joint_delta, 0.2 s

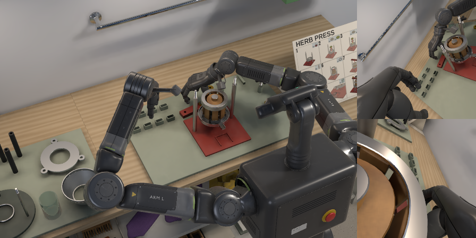R joints 90 16 -78 63 90 -56 -17, 637 17 44, 1 5 -100, 50 86 5, 38, tips 18 23 124, 24 76 125, 6 76 125, -10 40 66, -21 39 60. L joints 143 66 -102 109 107 -75 16, 457 263 284, 0 0 -100, -87 49 0, 44, tips 15 -17 125, 24 -75 126, 6 -77 126, -10 -40 66, -22 -39 60. Torso joints 191. Base. Camera -571 635 1434, 61 -28 -74, -42 -91 -1

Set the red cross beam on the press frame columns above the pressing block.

R506527480538453523608506t494493501i500500500m500500500r500501500l500500499 L501499501499500499500485t500493499i500503500m500504499r500500499l501500499 B500500500
